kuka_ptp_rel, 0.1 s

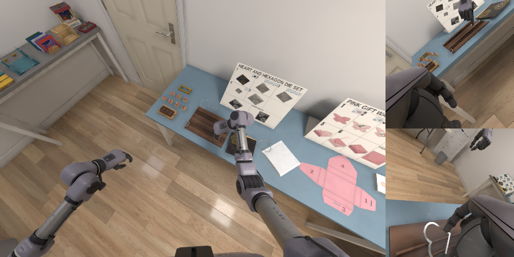R joints 23 2 77 42 -97 -97, 520 -175 55, 16 6 -99, -16 99 3, 21, tips 14 22 125, 23 71 126, 5 44 67, -12 42 59, -27 39 53. L joints -28 55 129 53 -51 -11, 350 339 137, 0 0 -100, -76 64 0, 9, tips 15 -29 124, 22 -63 126, 5 -43 74, -11 -40 66, -27 -37 59. Torso joints 621. Base. Head -3 66. Camera 220 -3 831, 41 -2 -91, -5 -100 0

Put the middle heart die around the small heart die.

R: PTP_REL {A1 0.02, A2 -0.01, A3 0.22, A4 0.02, A5 -0.18, A6 0.16}
R: GRIP(5.5)
